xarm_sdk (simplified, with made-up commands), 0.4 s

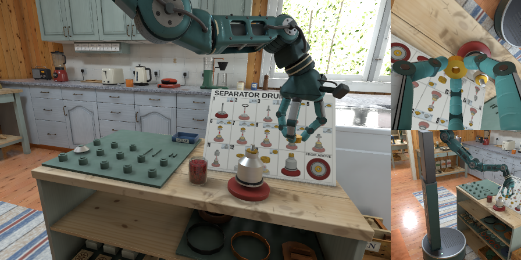R 467 -455 184, 0 1 -100, -28 96 1, 26, tips 0 -21 150, 18 10 151, -18 11 150. Base. Camera -102 -421 340, 89 37 -28, 39 -92 3
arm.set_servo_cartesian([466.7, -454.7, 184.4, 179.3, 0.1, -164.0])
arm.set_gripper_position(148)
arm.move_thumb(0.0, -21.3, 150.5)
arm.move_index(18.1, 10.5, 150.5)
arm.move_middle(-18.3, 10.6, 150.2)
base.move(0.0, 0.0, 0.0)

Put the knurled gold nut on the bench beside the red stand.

arm.set_servo_cartesian([464.7, -476.3, 185.3, 179.7, -0.4, -169.9])
arm.set_gripper_position(63)
arm.move_thumb(0.0, 2.3, 137.7)
arm.move_index(-11.9, -8.5, 128.5)
arm.move_middle(11.4, -6.3, 129.3)
